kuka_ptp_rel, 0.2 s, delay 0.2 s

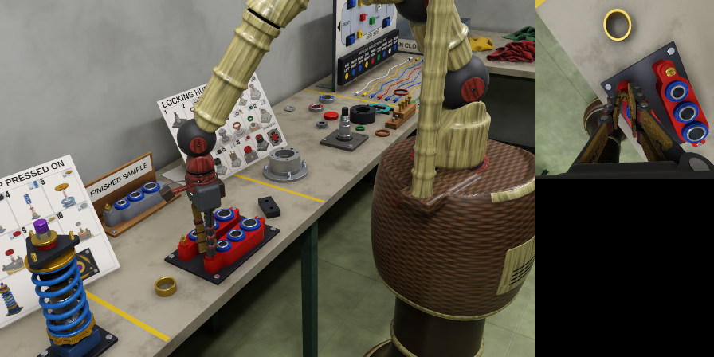R joints -63 28 34 83 0 34 165, 307 532 77, 0 0 -100, 98 -22 0, 13. Torso joints 259. Base. Camera -576 1043 799, 69 -54 -48, -64 -77 -5

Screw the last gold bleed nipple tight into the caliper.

GRIP(22.7)
